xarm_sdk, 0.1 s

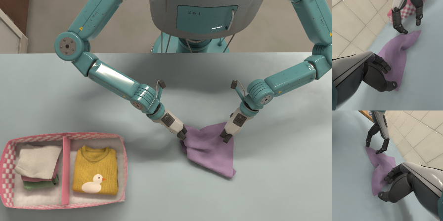R 515 -103 816, 6 10 -99, 65 75 11, 38, tips 15 21 124, 21 73 125, 4 73 125. L 513 94 802, 3 -5 -100, -86 51 -5, 38, tips 15 -20 125, 21 -73 125, 4 -73 125. Base. Camera 741 -132 2042, -23 0 -97, -1 100 0
right.set_servo_cartesian([514.6, -102.6, 816.1, 173.7, -1.2, 139.2])
right.set_gripper_position(333)
right.move_thumb(15.1, 20.6, 124.1)
right.move_index(21.3, 73.2, 125.3)
right.move_middle(4.4, 73.3, 125.1)
left.set_servo_cartesian([513.2, 94.1, 801.7, -177.2, -1.7, -120.6])
left.set_gripper_position(341)
left.move_thumb(15.3, -19.8, 124.6)
left.move_index(20.9, -73.3, 125.3)
left.move_middle(4.1, -73.2, 125.4)
base.move(0.0, 0.0, 0.0)

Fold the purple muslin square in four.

right.set_servo_cartesian([513.7, -95.8, 818.1, 176.6, -0.9, 146.9])
right.set_gripper_position(335)
right.move_thumb(15.2, 20.3, 124.1)
right.move_index(21.2, 73.6, 125.2)
right.move_middle(4.4, 73.4, 125.1)
left.set_servo_cartesian([513.8, 93.1, 801.6, -178.6, -1.3, -122.7])
left.set_gripper_position(343)
left.move_thumb(15.1, -19.9, 124.6)
left.move_index(20.8, -72.8, 125.2)
left.move_middle(4.1, -73.3, 125.4)
base.move(0.0, -0.1, 0.0)
